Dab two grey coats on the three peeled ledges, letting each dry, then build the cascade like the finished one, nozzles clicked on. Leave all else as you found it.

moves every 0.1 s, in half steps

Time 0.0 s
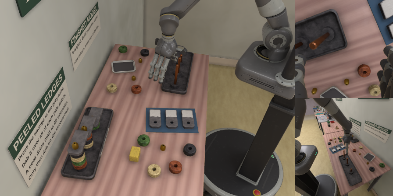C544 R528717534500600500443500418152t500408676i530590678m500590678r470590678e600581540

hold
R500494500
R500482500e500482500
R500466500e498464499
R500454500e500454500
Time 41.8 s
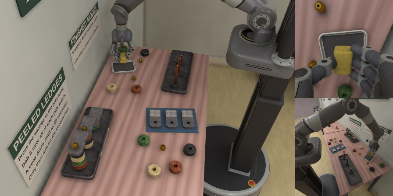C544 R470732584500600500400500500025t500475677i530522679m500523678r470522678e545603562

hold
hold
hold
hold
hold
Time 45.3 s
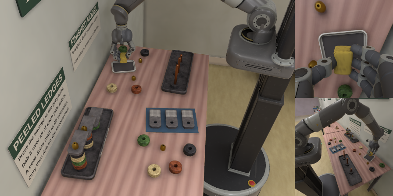C544 R470732584500600500400500500025t500475677i530522679m500523678r470522678e545603562

hold
hold
hold
hold
hold
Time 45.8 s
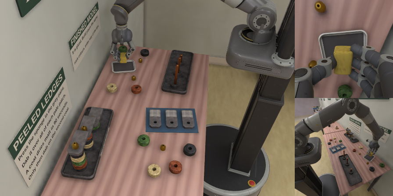C544 R470732584500600500400500500025t500475677i530522679m500523678r470522678e545603562

hold
hold
hold
hold
hold
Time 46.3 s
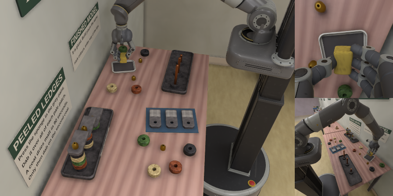C544 R470732584500600500400500500025t500475677i530522679m500523678r470522678e545603562

hold
hold
hold
hold
hold
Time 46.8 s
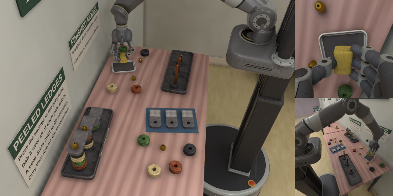C544 R470732584500600500400500500025t500475677i530522679m500523678r470522678e545603562

hold
hold
hold
hold
hold
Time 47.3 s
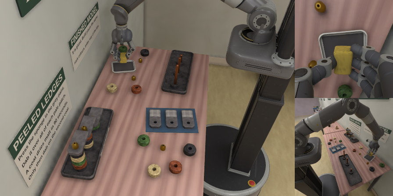C544 R470732584500600500400500500025t500475677i530522679m500523678r470522678e545603562

hold
hold
hold
hold
hold
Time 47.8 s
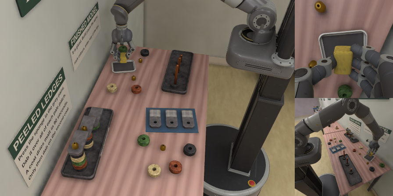C544 R470732584500600500400500500025t500475677i530522679m500523678r470522678e545603562

hold
hold
hold
hold
hold
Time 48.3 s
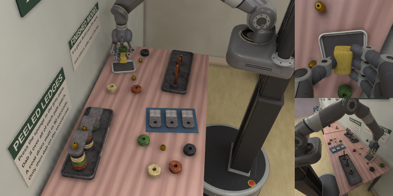C544 R470732584500600500400500500025t500475677i530522679m500523678r470522678e545603562

hold
hold
hold
hold
hold
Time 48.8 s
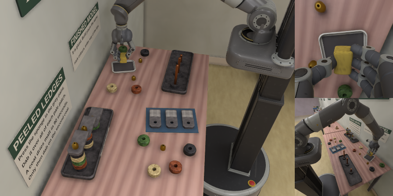C544 R470732584500600500400500500025t500475677i530522679m500523678r470522678e545603562

hold
hold
hold
hold
hold
